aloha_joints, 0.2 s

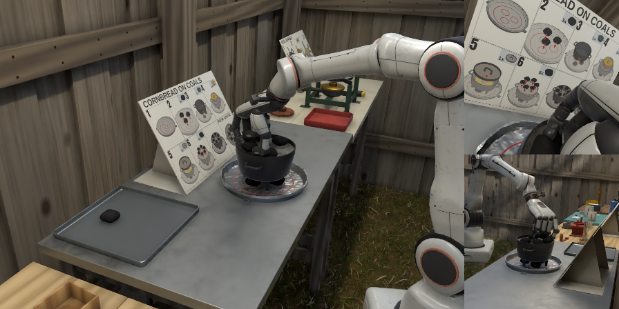R joints 49 7 102 -8 40 -13, 483 -448 119, 1 1 -100, 67 -74 0, 24, tips 23 36 154, 24 97 155, 9 65 89, -15 60 79, -31 59 72. Torso joints 339. Base. Camera 428 708 638, 8 -90 -42, -99 -10 2
[0.857, 0.121, 1.779, -0.144, 0.692, -0.218, 0.17, 0.023, 0.036, 0.154, 0.024, 0.097, 0.155, 0.009, 0.065, 0.089, -0.015, 0.060, 0.079, -0.031, 0.059, 0.072, 0.339, 0.000, 0.000, 0.000]

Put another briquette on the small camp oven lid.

[0.856, 0.124, 1.787, -0.142, 0.681, -0.218, 0.06, 0.023, 0.038, 0.154, 0.024, 0.095, 0.155, 0.009, 0.065, 0.089, -0.015, 0.061, 0.079, -0.030, 0.059, 0.073, 0.340, 0.000, 0.000, 0.000]
